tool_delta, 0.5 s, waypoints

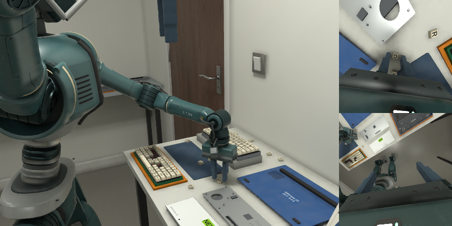R -6 48 601, 0 100 0, 10 0 -99, 110. L 139 575 985, 0 100 0, -84 0 54, 28. Base. Camera 599, -2 32 95, 100 6 0

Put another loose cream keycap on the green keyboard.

R500500500 L500500511500500499500 B500500500
